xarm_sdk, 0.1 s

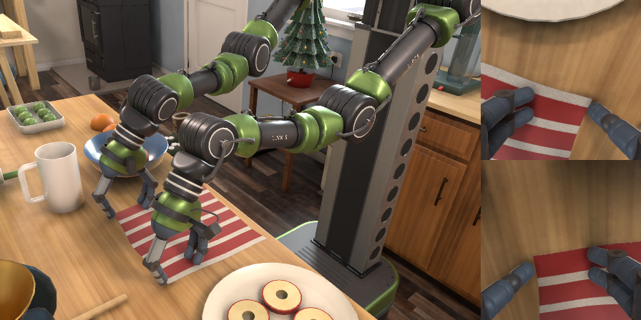R 794 2 18, 0 0 -100, -100 3 0, 54, tips 0 -36 145, 12 35 147, -12 35 147. L 798 211 19, 0 0 -100, 98 20 0, 55, tips 0 36 145, 12 -35 147, -12 -35 147. Camera 1063 663 532, -57 -66 -50, -78 63 6
right.set_servo_cartesian([793.6, 1.9, 18.2, -179.9, -0.2, -91.5])
right.set_gripper_position(365)
right.move_thumb(0.0, -36.2, 145.3)
right.move_index(11.5, 35.1, 146.7)
right.move_middle(-11.5, 35.1, 146.7)
left.set_servo_cartesian([798.2, 210.8, 18.9, 180.0, -0.2, 101.7])
left.set_gripper_position(368)
left.move_thumb(0.0, 36.3, 145.3)
left.move_index(11.5, -35.3, 146.7)
left.move_middle(-11.5, -35.4, 146.7)

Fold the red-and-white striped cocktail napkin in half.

right.set_servo_cartesian([793.5, 1.9, 14.2, -179.9, -0.2, -91.5])
right.set_gripper_position(370)
right.move_thumb(0.0, -37.2, 145.4)
right.move_index(11.5, 35.0, 146.6)
right.move_middle(-11.5, 35.0, 146.6)
left.set_servo_cartesian([798.4, 210.3, 14.5, 180.0, -0.2, 101.7])
left.set_gripper_position(370)
left.move_thumb(0.0, 37.0, 145.3)
left.move_index(11.5, -35.8, 146.8)
left.move_middle(-11.5, -35.8, 146.8)
